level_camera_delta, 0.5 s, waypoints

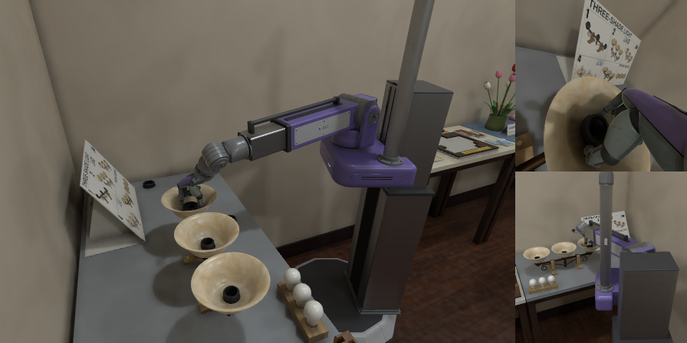R -221 578 906, 1 100 0, -85 1 52, 35, tips 14 9 122, 16 85 123, 7 33 75, -7 29 67, -17 31 59. Base. Camera 726, 1 44 90, 100 -1 0

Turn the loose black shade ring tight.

R500500498499373500501t501501500i500500500m499503511r499502509l500502510 B500500500
